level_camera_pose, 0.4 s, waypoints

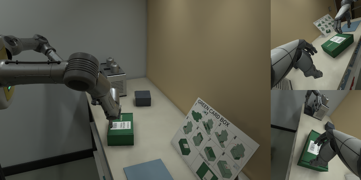R -131 689 1042, -7 100 1, 13 0 99, 65, tips 12 11 134, 25 91 136, 6 92 136, -11 92 132. L -249 661 1343, 21 95 -23, -94 26 22, 74, tips 11 -6 134, 25 -96 135, 7 -96 135, -11 -97 132. Base. Camera 1651, 0 43 90, 100 1 0
R467672511493600501513500599065t500500500i500500500m500500500r500500500 L438665586521595477406526522074t500500500i500500500m500500500r500500500 B500500500

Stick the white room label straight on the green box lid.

R466663492483598507538500593075t499495500i500505500m500505500r500505500 L438666586521595477406526522074
